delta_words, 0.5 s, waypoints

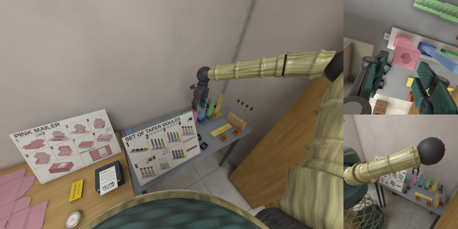R 186 499 637, 0 100 1, 89 0 46, 52. Base. Camera 721, 0 67 74, 100 0 0

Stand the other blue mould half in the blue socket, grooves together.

R left 4 up 16 near 3 close 1 B500500500
